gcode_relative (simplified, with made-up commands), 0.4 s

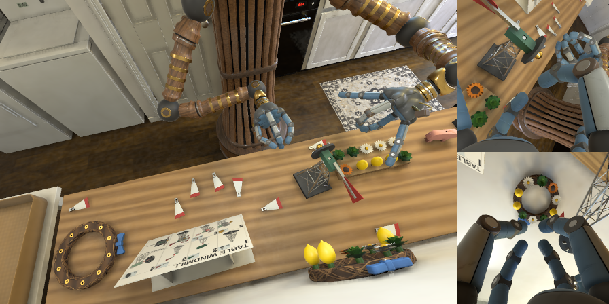R 618 -51 1040, 100 6 -1, -5 97 26, 32, tips 0 -26 178, 27 0 179, 0 26 179, -27 0 179. L 670 202 1113, 4 -76 -64, 5 -64 77, 30, tips 0 24 163, 146 0 158, 0 -25 163, -146 0 157. Base. Camera 989 -268 1754, -47 2 -88, 20 98 -9

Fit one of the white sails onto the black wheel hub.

T1 G91 G1 X-1.2 Y0.5 Z0.7 A0.0 B0.0 C0.0 S32.2
T2 G91 G1 X-1.2 Y0.5 Z0.6 A0.0 B0.0 C0.0 S29.6
M100 (base) 25.4 -12.5 0.1
